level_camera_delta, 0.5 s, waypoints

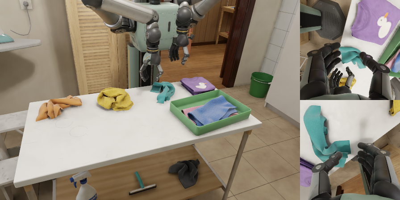R 22 497 1068, -1 100 1, -95 -1 32, 40, tips 0 -30 145, 23 28 147, 0 28 147, -23 28 147. L 174 416 1140, -1 100 0, 57 1 -82, 48, tips 0 34 145, 23 -33 147, 0 -32 146, -23 -32 147. Base. Camera 1374, 2 51 86, 100 -3 0

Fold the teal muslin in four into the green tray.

R496542500500495500492t500504500i500497500m500497499r500497499 L500500500500500500499t500501500i500500500m500500500r500500500 B500500501
